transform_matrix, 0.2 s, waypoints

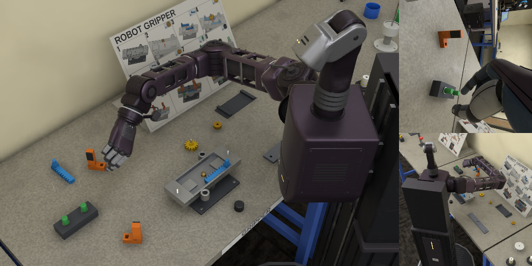R 533 -97 115, 64 16 -75, -20 98 4, 10, tips 13 23 105, 13 55 105, 5 37 62, -8 34 55, -18 33 50. Base. Camera 314 755 1046, -1 -72 -70, -100 1 0
matrix: -0.739 -0.201 0.643 0.533 -0.127 0.979 0.160 -0.097 -0.662 0.037 -0.749 0.115; gripper: 0.010; thumb: 0.013 0.023 0.105; index: 0.013 0.055 0.105; middle: 0.005 0.037 0.062; ring: -0.008 0.034 0.055; little: -0.018 0.033 0.050
base: 0.000 0.000 0.000

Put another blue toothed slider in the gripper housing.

matrix: -0.740 0.106 0.664 0.582 0.095 0.994 -0.054 -0.119 -0.666 0.023 -0.746 0.116; index: 0.012 0.056 0.105; middle: 0.005 0.037 0.063; ring: -0.008 0.034 0.054
base: 0.000 0.000 0.001
